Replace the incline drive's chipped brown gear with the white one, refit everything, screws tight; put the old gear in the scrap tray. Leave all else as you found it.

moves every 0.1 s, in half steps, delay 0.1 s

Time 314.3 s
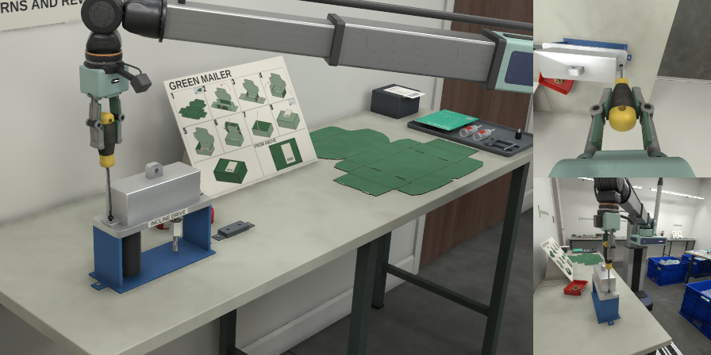C522 R433623605500600500433500425031e457569608

R504506503500660500500
R504506503500660500500
R504506501500660500500
R504504501500652500500
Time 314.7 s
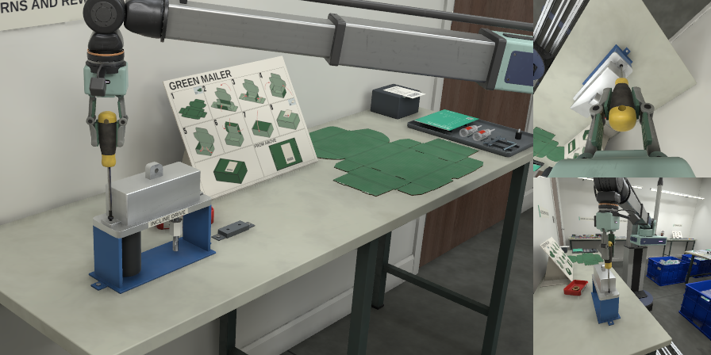C522 R434623606500600500400500504031e458569609

R502498500500612500500
R500492500500556500500
R498490500500478500500
R496490499500414502500
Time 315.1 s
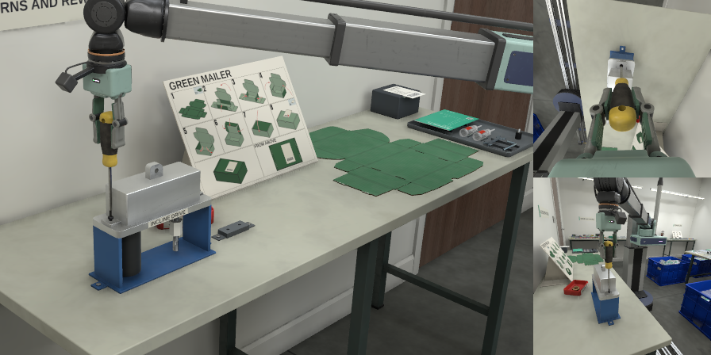C522 R434623606501600500417500556031e458569609

R496494499500370502500
R496498499500352500500
R496500497500346500500
R496500497500346500500
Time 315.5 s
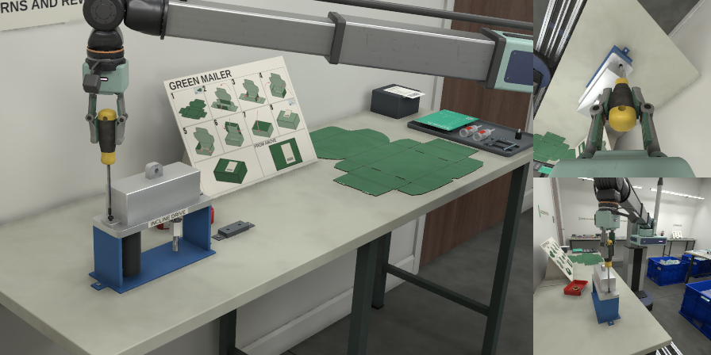C522 R433622606500600500400500493031e458568609

R497500495500344500500
R497500495500344500500
R499498494500344500500
R499498494500344500500
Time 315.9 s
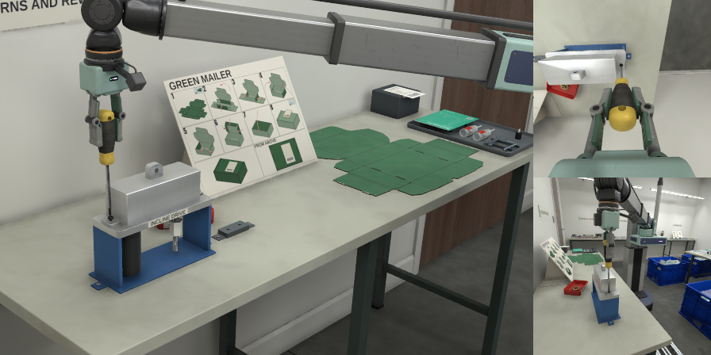C522 R433622605500600500441500419031e457568609

R501498494500344500500
R503500495500344500500
R503500496500342500500
R505500497500342500500
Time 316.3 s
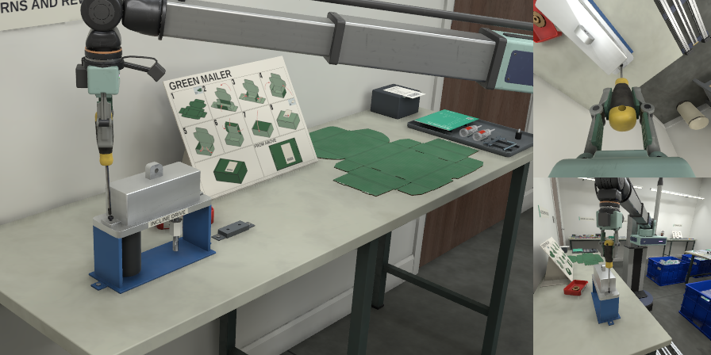C522 R433622604500600500523500403031e457568608

R505500497500342500500
R506500499500344500500
R506500499500344500500
R506500501500344500500
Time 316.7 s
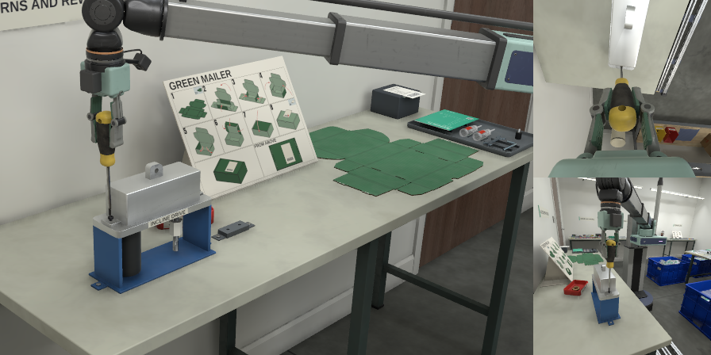C522 R434622604500600500589500455031e458568607

R505498503500344500500
R505498503500344500500
R503498505500344500500
R503500505500350500500
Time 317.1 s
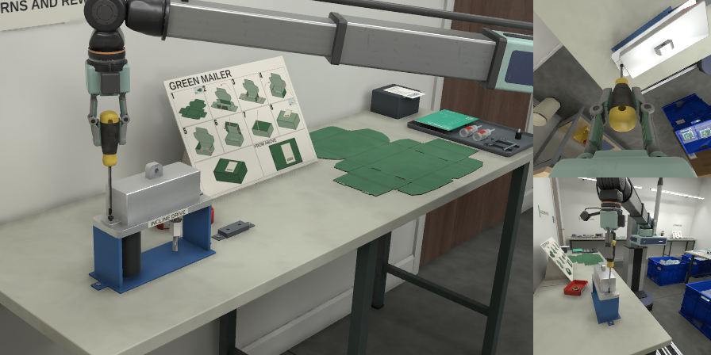C522 R435622604500600500592500539031e459568607

R501508504500390500500
R502514502500446500500
R500514500500524500500
R498508498500588500500
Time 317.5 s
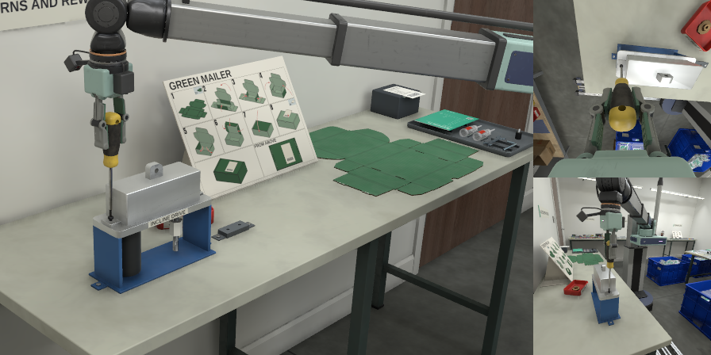C522 R435623604500600500558500582031e459569608

R497506495500630500500
R495506495500650500500
R495506495500656500500
R493506496500658500500
